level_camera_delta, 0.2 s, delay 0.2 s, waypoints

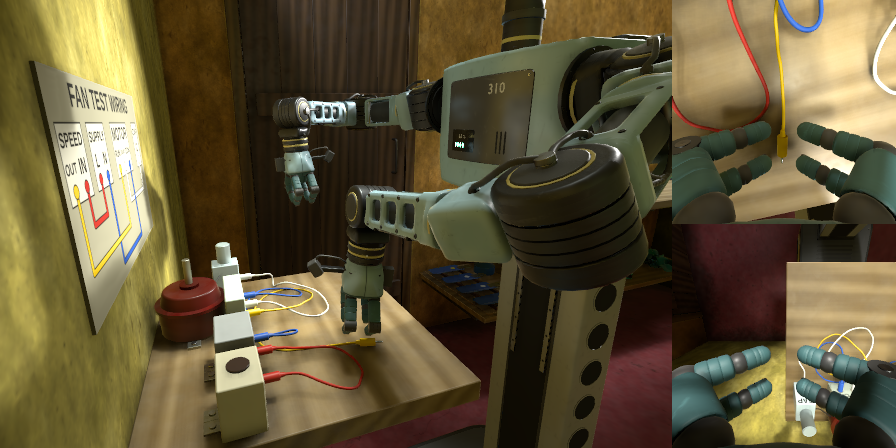R -86 202 887, 7 100 1, 33 -1 -94, 22, tips 19 -19 109, 19 19 109, -19 20 109, -19 -19 109. L 25 350 556, -12 99 0, -4 0 100, 22, tips 19 19 109, 19 -19 109, -19 -19 109, -19 20 109. Base. Camera 376, -1 27 96, 100 2 0

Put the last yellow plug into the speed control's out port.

R499500501500500501501t500500500i500500500m500500500r500500500 L499528497500500500501t500500500i500500500m500500500r500500500 B500499500
